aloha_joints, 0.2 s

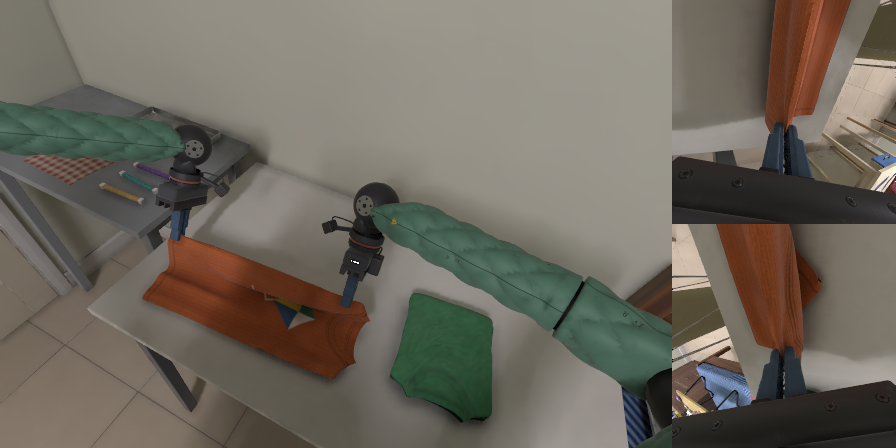R joints 87 32 -97 99 -66 94 -23, 675 -54 94, -51 0 -86, 86 -1 -51, 4. L joints 101 56 -115 102 113 -95 -48, 674 365 94, -51 0 -86, -86 0 51, 4. Torso joints 589. Base. Camera 287 -124 711, 67 20 -71, 37 -93 9
[1.757, 0.971, -2.004, 1.773, 1.976, -1.661, -0.834, 0.03, 1.520, 0.560, -1.687, 1.731, -1.153, 1.646, -0.400, 0.04, 0.589, 0.000, 0.000, 0.000]

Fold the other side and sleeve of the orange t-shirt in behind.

[1.790, 1.025, -1.987, 1.861, 1.932, -1.634, -0.792, 0.00, 1.547, 0.591, -1.676, 1.820, -1.194, 1.610, -0.348, 0.03, 0.589, 0.000, 0.000, 0.000]
